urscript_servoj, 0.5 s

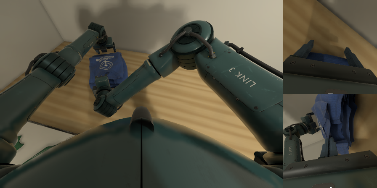R joints 92 -18 -124 93 -163 80 36, 464 181 96, 89 30 -33, -33 -7 -94, 2. L joints 73 9 -52 26 -143 59 27, 754 233 62, 53 10 -84, 19 -98 0, 95. Torso joints 342. Base. Head 0 54. Camera 102 0 479, 58 0 -81, 0 -100 0
servoj([1.6110, -0.3078, -2.1713, 1.6189, -2.8414, 1.3911, 0.6282]) # right
rq_move(250) # right
servoj([1.2655, 0.1499, -0.8998, 0.4599, -2.5025, 1.0360, 0.4731]) # left
rq_move(35) # left
set_torso([0.342])
set_base([0.000, 0.000, 0.0000])
set_head([0.0009, 0.9498])

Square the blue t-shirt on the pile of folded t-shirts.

servoj([1.6105, -0.3101, -2.1703, 1.6263, -2.8408, 1.4007, 0.6298]) # right
rq_move(255) # right
servoj([1.2008, 0.2320, -0.9120, 0.6718, -2.5208, 1.1169, 0.5577]) # left
set_base([0.000, 0.000, 0.0005])
